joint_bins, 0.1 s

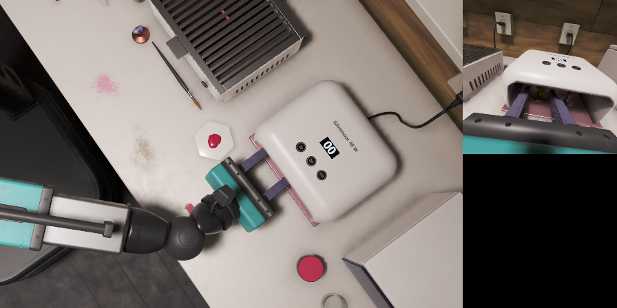R joints -44 72 96 80 -46 83, 458 658 23, -4 94 -34, 100 5 0, 50. Torso joints 549. Camera 477 496 938, -9 7 -99, 58 81 0

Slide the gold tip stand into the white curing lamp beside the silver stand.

129 128 126 128 127 128 100 128
